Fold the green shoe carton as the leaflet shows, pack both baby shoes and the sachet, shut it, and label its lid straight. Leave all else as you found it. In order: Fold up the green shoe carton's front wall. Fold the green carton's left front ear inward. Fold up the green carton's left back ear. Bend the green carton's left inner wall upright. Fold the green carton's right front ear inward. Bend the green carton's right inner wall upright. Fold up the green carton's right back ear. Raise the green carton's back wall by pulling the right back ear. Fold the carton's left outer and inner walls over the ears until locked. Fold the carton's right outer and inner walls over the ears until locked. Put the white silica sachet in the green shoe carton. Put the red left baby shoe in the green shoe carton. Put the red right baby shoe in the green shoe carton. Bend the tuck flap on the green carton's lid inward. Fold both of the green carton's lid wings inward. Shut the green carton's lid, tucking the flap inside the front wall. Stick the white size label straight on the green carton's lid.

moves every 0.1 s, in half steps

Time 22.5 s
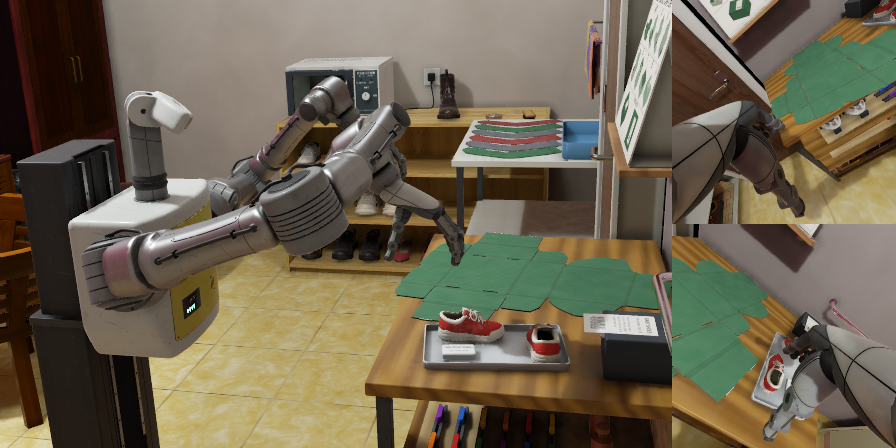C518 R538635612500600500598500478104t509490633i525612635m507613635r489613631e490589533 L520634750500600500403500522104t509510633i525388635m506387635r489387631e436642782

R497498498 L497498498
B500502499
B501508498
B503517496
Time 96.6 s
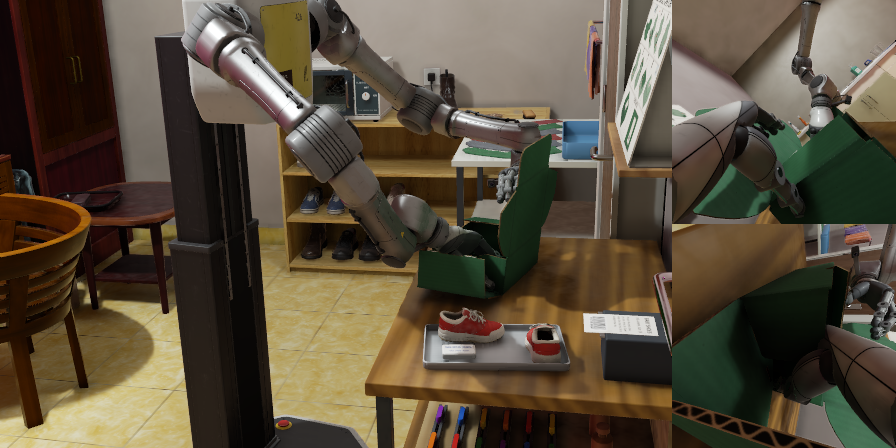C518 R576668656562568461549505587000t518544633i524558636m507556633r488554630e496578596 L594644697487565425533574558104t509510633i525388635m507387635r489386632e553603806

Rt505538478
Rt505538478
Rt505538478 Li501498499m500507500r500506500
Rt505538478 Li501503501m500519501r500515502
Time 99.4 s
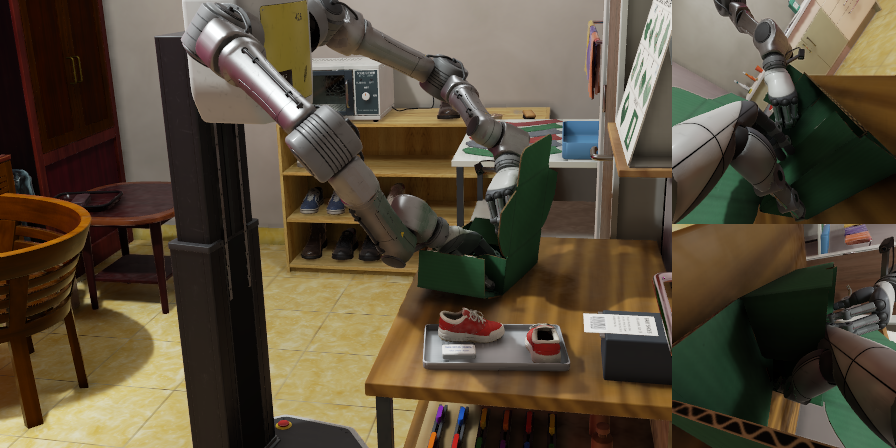C518 R576668656562568461549505587000t518544633i524558636m507556633r488554630e496578596 L591654693517593468548520585055t508513632i524442635m506442635r489441631e569582806

Rt505538478 L495506496500500500500i500498500
Rt505538478 Li500498500
Rt505538478 Li501498500
Rt505538478 Lt501495502i500502500m500502500r500502500
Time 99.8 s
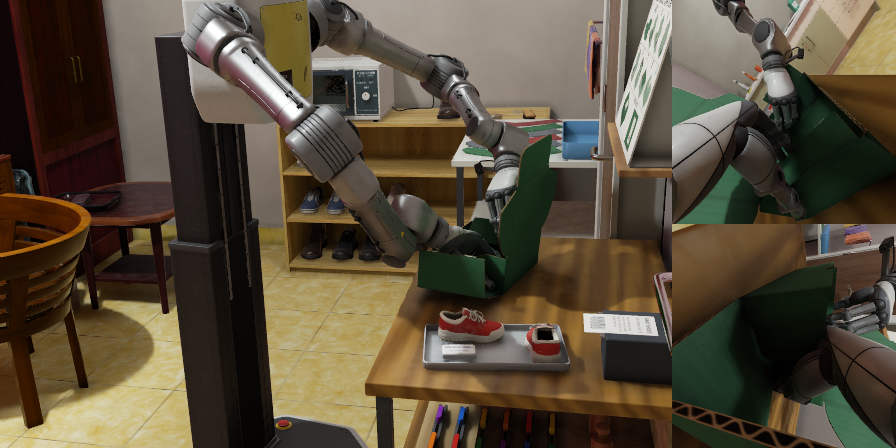C518 R576668656562568461549505587000t518544633i524558636m507556633r488554630e496578596 L591654693518593468548520585056t508513632i525440635m506442635r489441631e569582806

Rt505538478 L497506498500500500500i500505500m500504500r500504500
Rt505538478 L500506497501500498500t501487504i499503499m500502499r500505500
Rt505538478 L501506498503502500500t501468505i498511494m500505496
Rt505538478 L503506500503502500500t502450503i497517490m499508494
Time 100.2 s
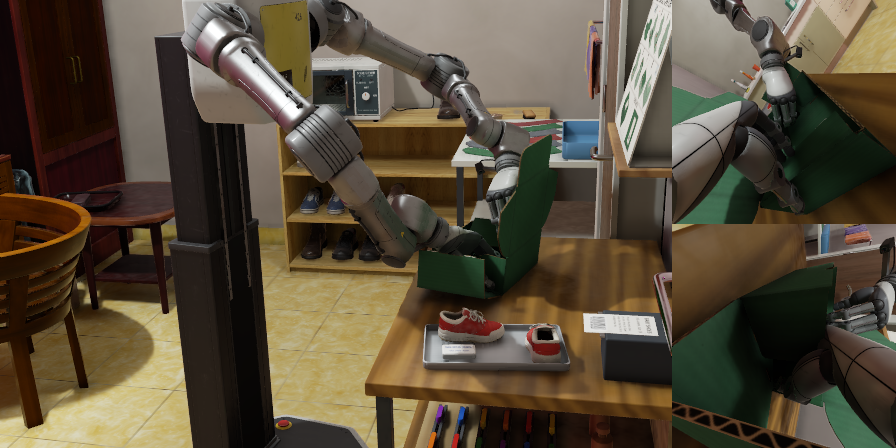C518 R576668656562568461549505587000t518544633i524558636m507556633r488553630e496578596 L592655693518593469549518585046t509508634i524445634m506446634r489445632e569581805

Rt505538478 L501506498503502500500t502448500i497517491m499509495
Rt505538478i496474487 L498506496503502500500t500456498
Rt505539478 L496504492501502498500t499462496i498504498r500501500
Rt505539478 L496504492501504498500t497465495i500501500
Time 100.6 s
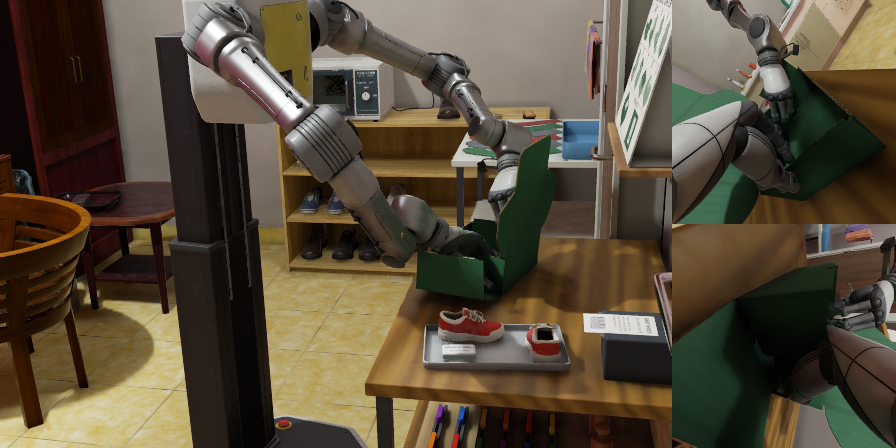C518 R576668655562568460550505586000t517543633i524558636m507555633r489552629e496578596 L593655695519594472550515585016t512489637i521458627m505454629r489446631e570581805

Rt505539478 L496502492503504500500t496467495
Rt505539478 L497502490503504500500t498460489i499508498m500506499r500502500
Rt505539478 L499506492501502498500t501454483i497510498m500506500
Rt505539478 L501508496500502497500t500455483i497509498
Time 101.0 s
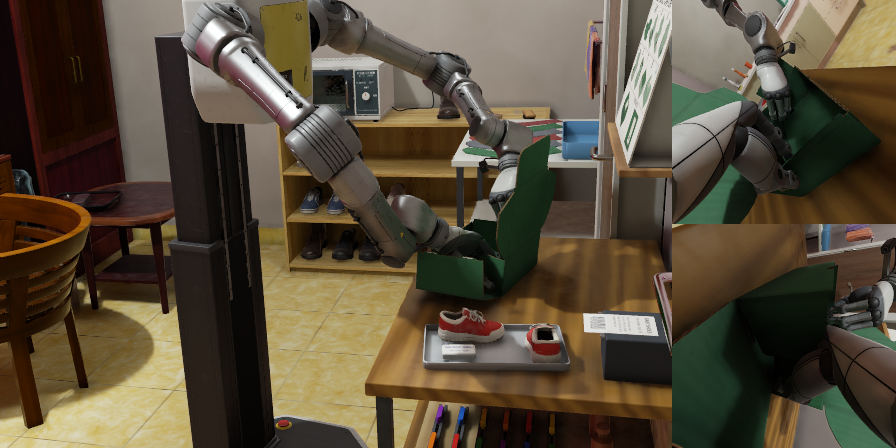C518 R576668655562568460550505586000t517543633i524558636m507555633r489552629e496578596 L594656695521594474551512585009t513483635i522458631m505458630r489448632e571580804

Rt505539478 L502512497501502496500t500455483i497509495m500504498
Rt505539478 L504514498502500497500t499457485m499505497
Rt505539478 L504514498502500497500t498459485i497508495
Rt505539478 L506518499502502497500t497461486i497508495m499506496
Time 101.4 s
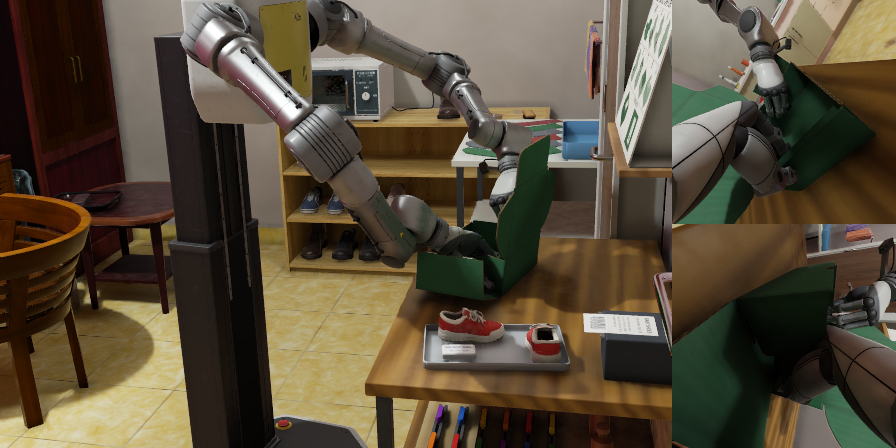C518 R576668655562568460550505586000t517544633i524558636m507555633r489552629e496578596 L595657696523594476552509585004t514477633i523457631m506457631r489448631e570580804

Rt505539478 L507520501502502497500t496462486i497507496
Rt505539478 L508522503502500497500t504462487i495514492m499505498
Rt505539478 L509524505502500497500t504463487
Rt505539478 L511530506501500496500t503463487m499506497
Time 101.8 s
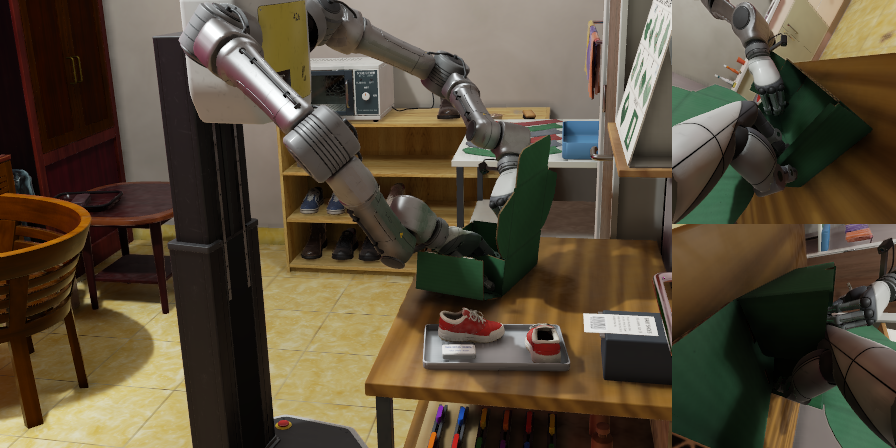C518 R576668655562568460550505586000t518544633i524558636m507555633r488552629e496579596 L596658697526594477552506585003t515475632i523456632m506455632r489448631e570580804

Rt505539477 L511534509494500488500t503464487
Rt505539477 L507538513488502480500t503464487
Rt505539477 L506542515484502475500t503464487
Rt505538477 L506544515483502473500t503464487
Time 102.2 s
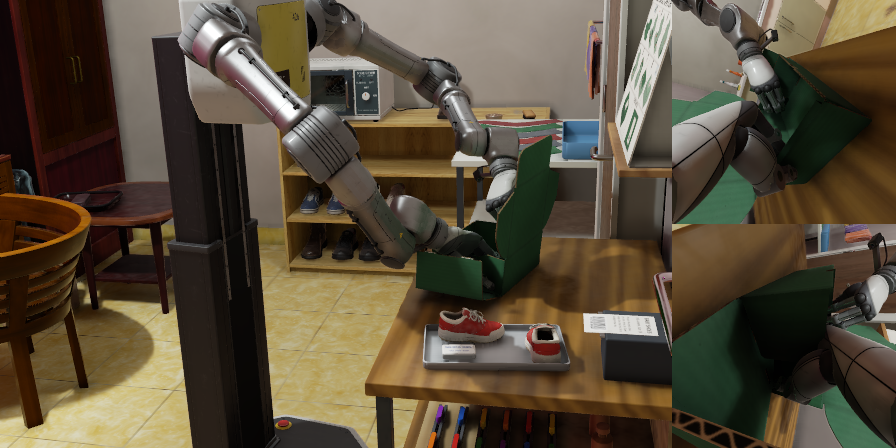C518 R576668655562568461550505587000t518544633i524558636m507555633r488552629e496579596 L597658697542586469554504584003t515474632i523456632m506455632r489448631e566585809

Rt505538478 L505548517482502475500t503464487
Rt505538478 L506552518482502475500t503464487
Rt505538478 L509554517483502473500t503464487i495516490
Rt505538478 L509556517483500476500t503465487
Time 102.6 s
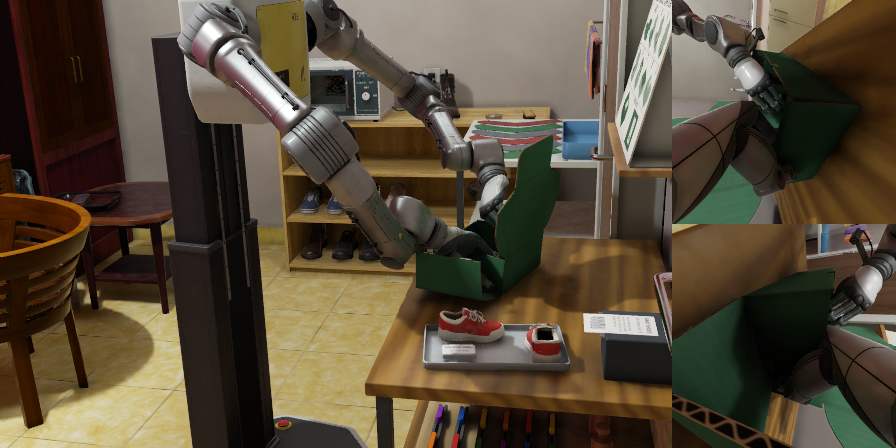C518 R576668655563567461550504587000t518544633i524558636m507556634r488553629e496579596 L597660698557570458556503583003t515474632i523455632m506454632r489448631e555595814

Rt505538478 L506550515488500486500t503465487
Rt505538478 Lt503465487
Rt505538478 Lt503465487
Rt505538478 Lt503465487
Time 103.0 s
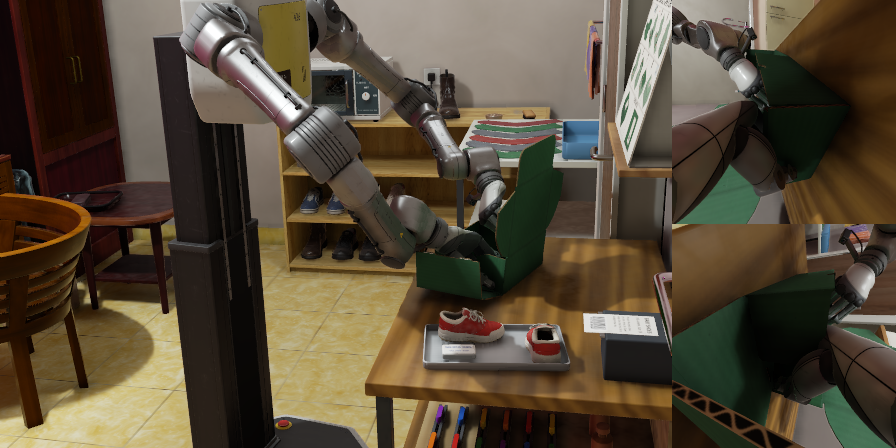C518 R576668656563567461550505587000t518545633i524558636m507556634r488553629e496579596 L598661698561565455557503582003t515474632i523455632m506454633r489449631e551600816

Rt505538478 L502530504t503465487
Rt505538478 L504540501501506506500t503465487
Rt505538478 L510548497498510506500t503465487
Rt505538478 L515558494499512507500t503464487
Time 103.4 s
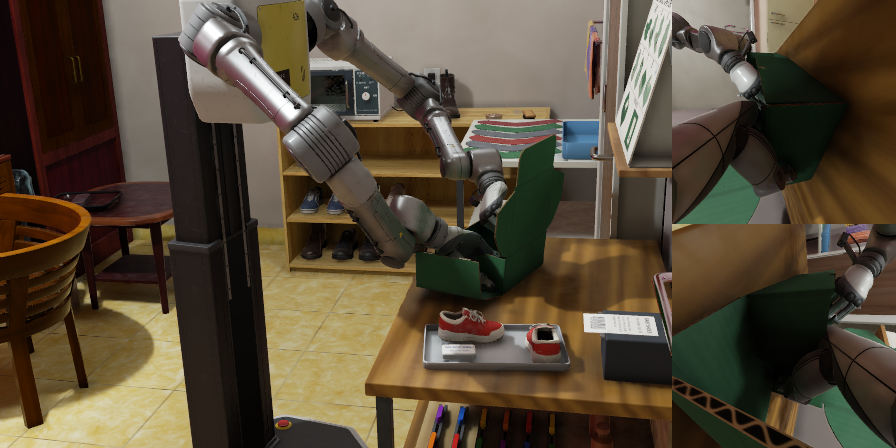C518 R576668656563567460550505587000t518544633i524558636m507556634r488553629e496579597 L598662698559564451560505580003t515474632i523456632m506455632r489449631e555596815

Rt505538478 L519566492499510507500t503464487
Rt505538478 L518564497501506508500t503464487
Rt505538478 Lt503464488
Rt505538478 Lt503464487
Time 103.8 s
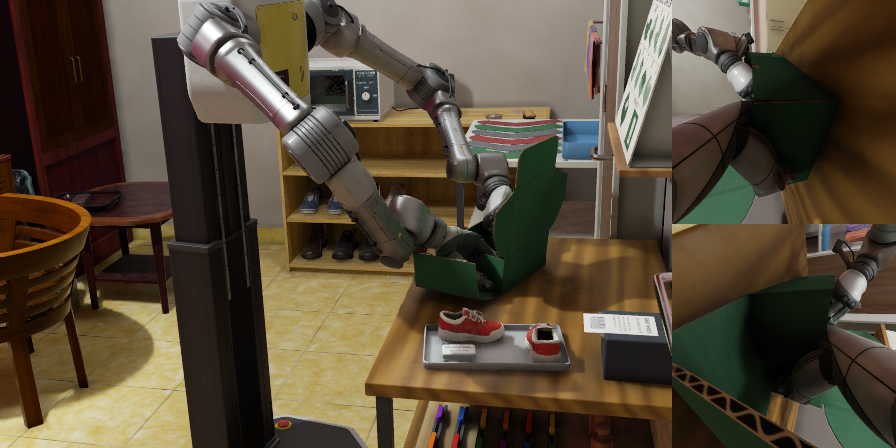C518 R576668656562567460551505586000t518544633i524558636m507556634r488553629e496579597 L600664697557564449563505577003t515474632i523456632m506455632r489449631e562589811

Rt505538478 Lt503464487
Rt505538478 Lt503464487
Rt505538478 L507548501t501480496i497509495m499504498
Rt505538478 L507550501502500507500t500498500i500501500m500501500
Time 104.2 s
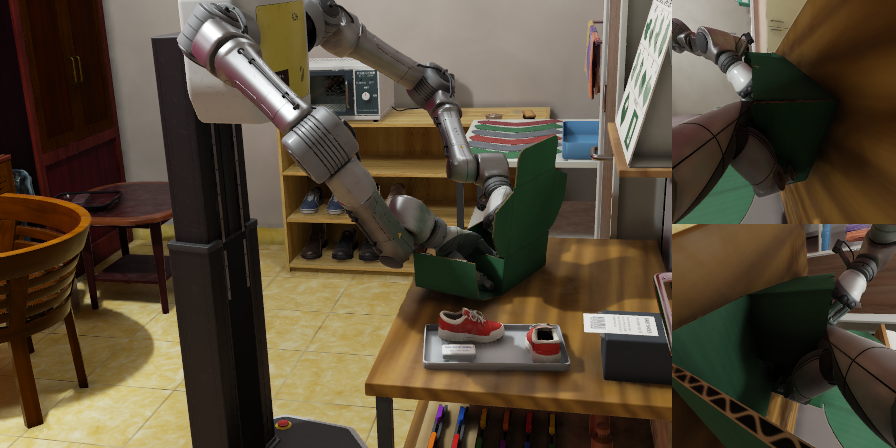C518 R576668656562567460551505586000t518544633i524558636m507556634r488553629e496579597 L600665697557565450563505577004t515474632i523455632m505454632r489449631e562589811

Rt505538478 L509552502t500501500i500499500m501500500r500499500
Rt505538478 L508540503502500504500m501500499
Rt505538478 Lm500500499
Rt505538478 Lr500499500
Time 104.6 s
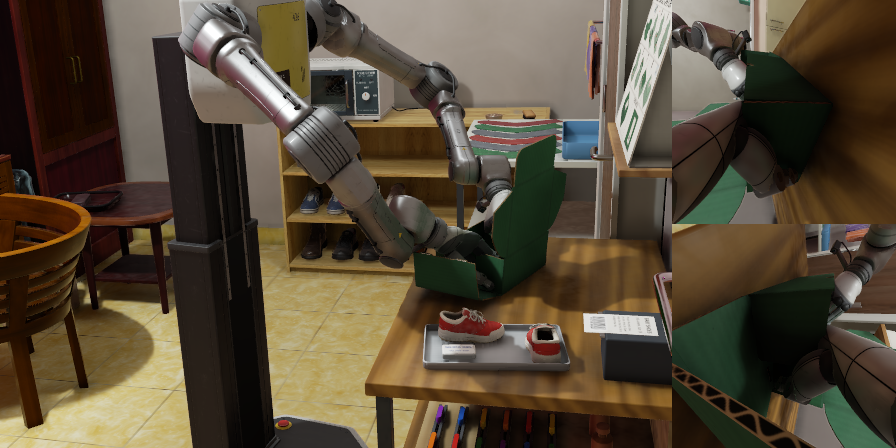C518 R576668656562567460551505586000t518544633i524558636m507556634r488553629e496579597 L600667697555569452562505578007t514477632i523455632m506453632r489448631e564588809

Rt505538478 L509532505i500497500m500499500
Rt505538478 Li501496500
Rt505538478 Lt500498500i501496500
Rt505538478 L510528500498500499500i501498499m500501500
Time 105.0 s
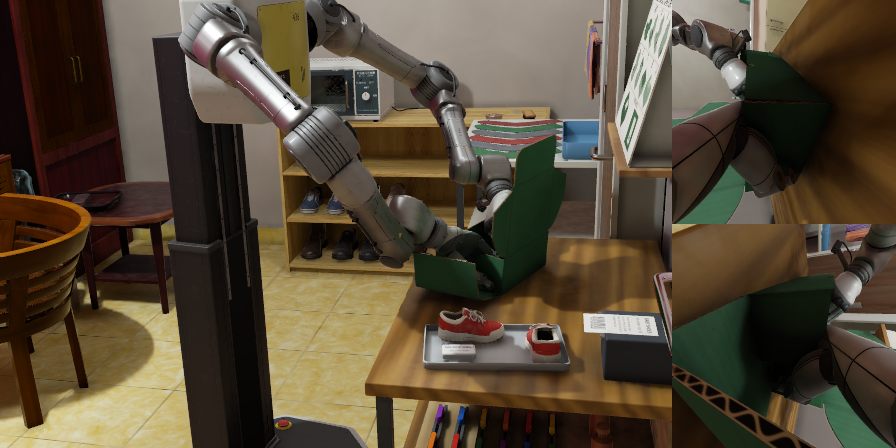C518 R576668656562567460551505586000t518544633i524558636m507556634r488553629e496579597 L600668697554570454562504578008t514476632i524451632m506451632r489447631e564588809

Rt505538478 L510522497505500509500t501494502i502492503m501486503r500490500
Rt505538478 L509516492512502517500t501491502i501492503
Rt505538478 L510506485514502521500t500495501i500495502m500498502r500494500
Rt505538478 L501504483517502524500t501490498i500498500m500508499r500503500
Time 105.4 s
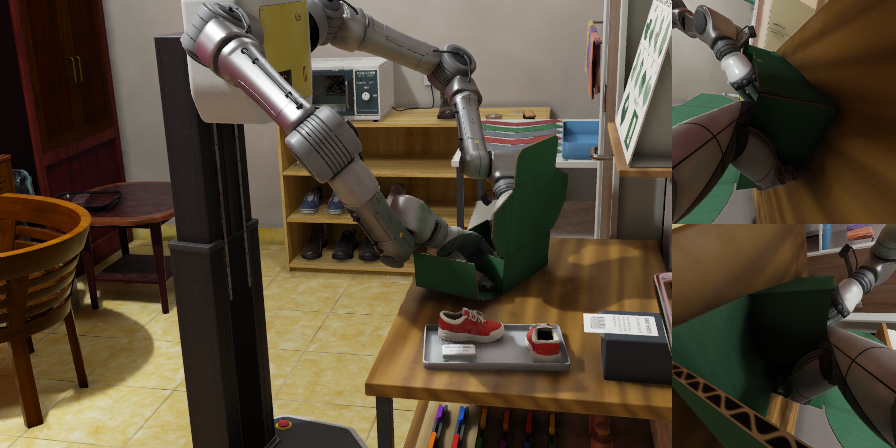C518 R576668655562567459551505586000t518544633i523557636m507555633r488552629e496579596 L601669697543581461561505579012t514474635i523450633m506443635r488438631e574576801

Rt505539478 L498500486518500522500t501485496i500501500m500510498r500508500
Rt505539478 L502496491519500521500t501486497i501498501m500504499r500509500
Rt505539478 L503496490521500522500t501488498
Rt505539478 L502500488524502524500t501491498i501497501
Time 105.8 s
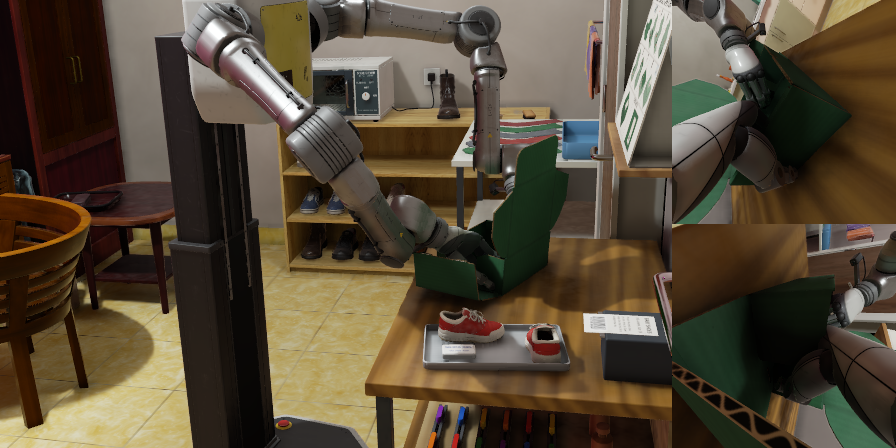C518 R576668655562567459551505586000t518544633i523557636m507555633r488552629e496579596 L601669696530592474560503580009t515474634i524449633m506449634r488448632e586551775

Rt505539478 L502508488526502526500t502486500i502488502m500488501r500491500e496458367
Rt505539478 L502516488525502523500t503483500i502487502r500491500e489494402
Rt505539478 L499516492519502515500t503481499i501486503r500491500e491514444
Rt505539478 L495516493t504480498i501486504r500495500e493514474
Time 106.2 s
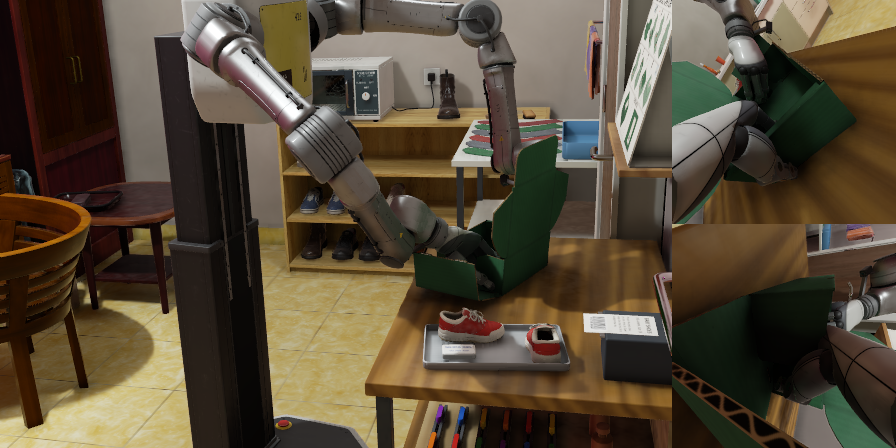C518 R576668655562567459551505586000t518544633i523557636m507555633r488552629e496579596 L602670696518598488560499580015t515472636i524443633m506438635r488438631e585545756

Rt505539478 Lt504479496i501486504
Rt505539478 Lt504478495i501486504r500499500
Rt505539478 Lt504477494i501486504
Rt505539478 Lt504476494i502486505
Rt505539478 Lt505475493i502485505
Rt505539478 L492516491499500502500t505474492i502484505
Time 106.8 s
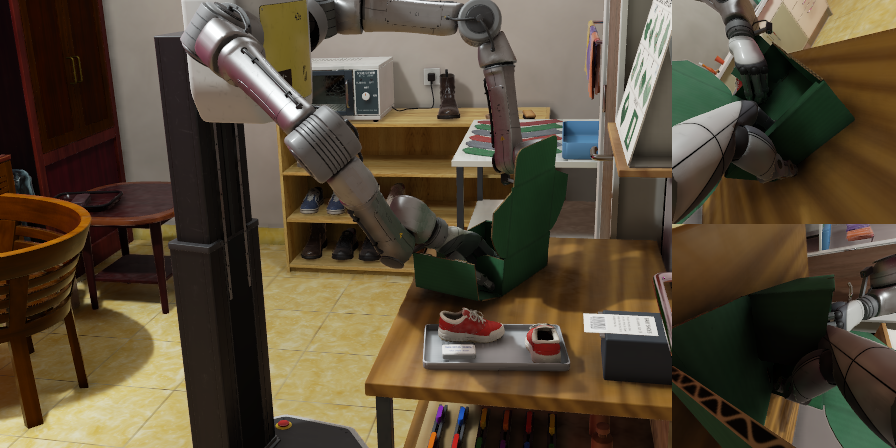C518 R576668655562567459551505586000t517543633i523557636m507555633r489552629e496579596 L602669697518598488560499580013t515469636i524441634m506437635r488436631e585544755

Rt505539478 Lt505474491
Rt505539478 Lt505473491i503483505
Rt505539478 Lt505472490
R500516500t502523490i498485494m499496498r500499500 Lt503484496i502495502m500502500r500503500
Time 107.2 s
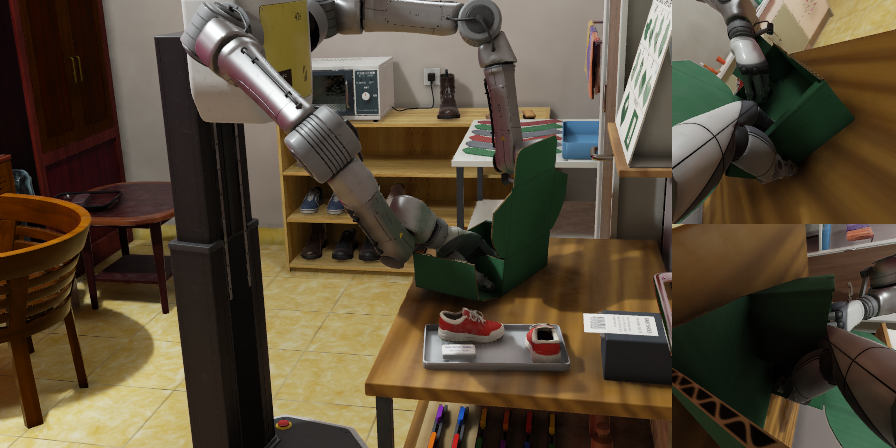C518 R576668655562567459551505586000t517543633i523557636m507555633r489552629e496579596 L602669697517598488560499580012t515468636i524440634m507437635r488437631e585544755

R500510500497498495500t500502500i500499500m500499500r501500500 Lt502490498i501501501m500504500r500505500
R502504501498498496500t500499500i500501500m500501500r500501500 Lt502491498i501501501m500504500r500505500
R502498501498500496500 Lt502489498i501500502m500505500r500506500
R501488498498500496500t500501499i500501500m500501500r499502500 Lt502488498i501500502m500505500
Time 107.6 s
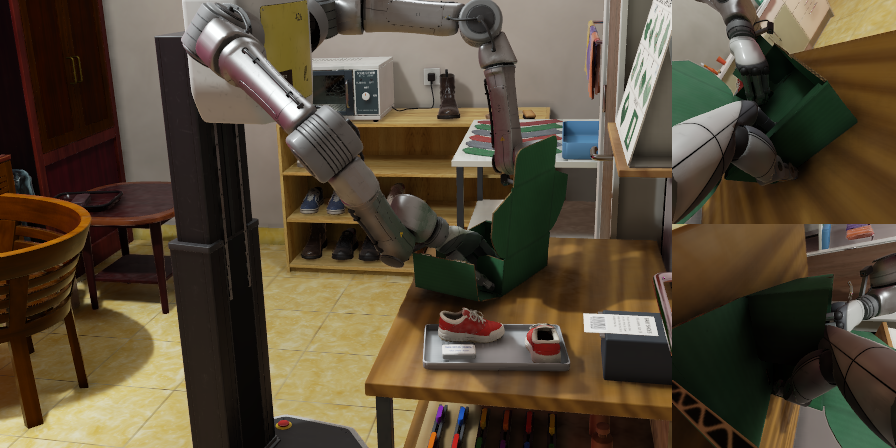C518 R576668655561568459551505586001t517540634i523560636m507556634r489552629e496578596 L601669695517598488560500580012t515473637i524446634m507443635r488443632e585544755

R502474501t500500499i500501500m500502500r500502500 L496518499t503482496i500498500m500501499r500504500
R496460502503500500500t500497499i500504499m500504500r500505500 Lt505465488i499506496m500503497
R489450501512504502500t499493500i500511499m500509501r500511501 Lt507450478i497514492m499507495
R483442502520508503500t498489500i501512499m500512501r500511501e486466473 Lt508448474i497518491m499509495r500505498
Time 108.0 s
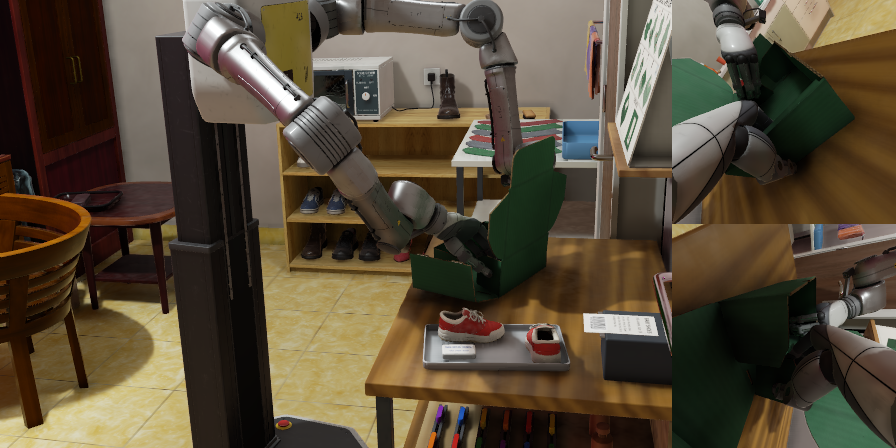C518 R575659655560570462553501585014t516535633i523567635m507563634r488561629e495574593 L601670695517598488560500580003t516466635i525447633m506445633r488445632e585544755

R479442504522510505500t498487501i501511500m500513501r500512502 Lt507451475
R479442504522510505500t498489501i501509501m500513501r500513501 Lt507452475
R482442503523508506500t498491501i501509501m500512501r500513501 Lt507452475r501505498
R482446501523506506500t499491500i501510500m500512500r500514501 Lt507452475i498517491
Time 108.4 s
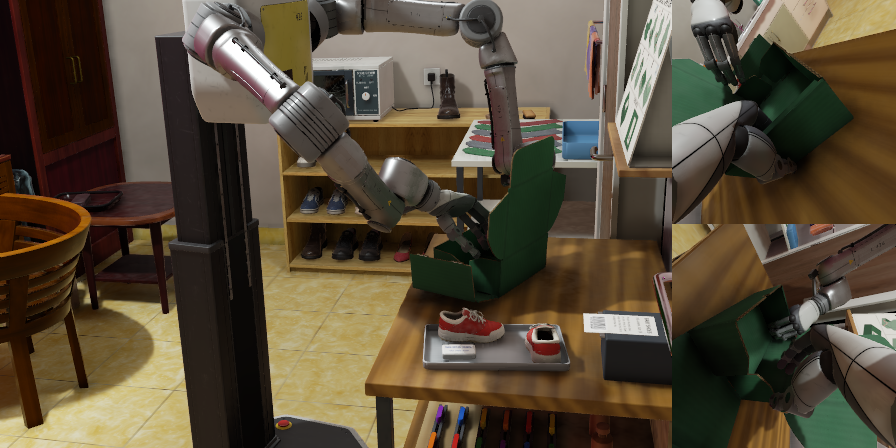C518 R571647656555579471558489580042t514521634i525579636m507579635r488577631e490567587 L601670695517598488561499579003t516465635i523447633m506445633r488445632e585544755

R484456495523506506500t498490500i500511500m500511500r500514500 Lt507452475
R483468489523502503500t498489500i500511500m500511500r500513500 Lt507452475r500505497
R485478483523498503500t498489500i500511500m499511500r500512500 Lt507452475
R486486479524496502500t498489499i500511499m499511500r500511500 Lt507452475r500506497
